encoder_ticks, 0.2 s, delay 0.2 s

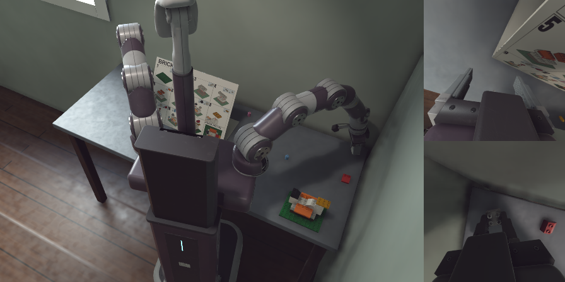R joints 49 56 21 62 -13 31 41, 399 -617 49, 4 -22 -97, -98 -18 0, 30. L joints 27 29 25 100 0 25 -27, 393 358 100, 0 0 -100, 0 -100 0, 94. Torso joints 670. Base. Camera -732 -236 1252, 64 15 -75, 23 -97 0
2606,2682,2282,2751,1901,2402,2512,30,2358,2381,2338,3190,2049,2332,1738,94,670,0,0,2048

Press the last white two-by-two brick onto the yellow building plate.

2693,2439,2378,3026,1990,2255,2173,20,2358,2382,2338,3189,2049,2332,1738,94,670,0,0,2048
